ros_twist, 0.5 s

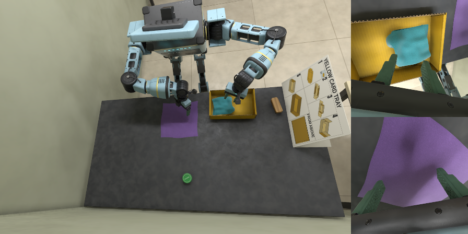R 490 0 854, 20 -16 -97, 74 67 4, 98. L 484 301 948, -1 -27 -96, -35 -90 26, 46. Base. Camera 1005 218 2036, -36 -20 -91, -2 98 -21

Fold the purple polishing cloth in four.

right_twist: {linear: {x: 0.034, y: -0.102, z: 0.019}, angular: {x: 0.32, y: 0.15, z: -0.46}}
right_gripper: {position: 0.082}
left_twist: {linear: {x: 0.028, y: -0.100, z: 0.013}, angular: {x: 0.00, y: -0.17, z: -0.60}}
left_gripper: {position: 0.050}
cmd_vel: {linear: {x: 0.000, y: 0.000}, angular: {z: 0.000}}
